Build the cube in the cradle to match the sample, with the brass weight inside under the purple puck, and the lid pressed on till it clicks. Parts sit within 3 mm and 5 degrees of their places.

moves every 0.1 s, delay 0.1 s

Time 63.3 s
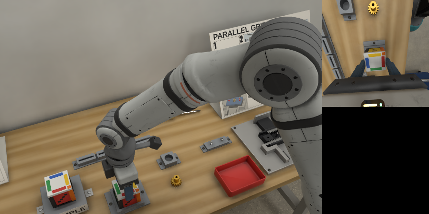C544 R474680362500600500540500408059e539560335

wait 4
R501500500
R501502500500500500514
R501502500500500500508
hold
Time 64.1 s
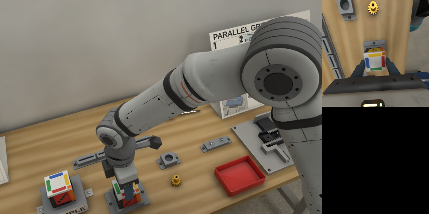C544 R475680362499600499540500408059e539560335

hold
R499499500500500499511
R499493500
R500485500
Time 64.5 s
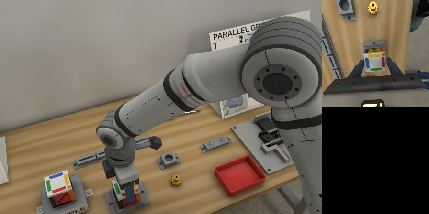C544 R475680362500600499540500408067e539560335

R501473500
R500464500
R499462500
R500466500
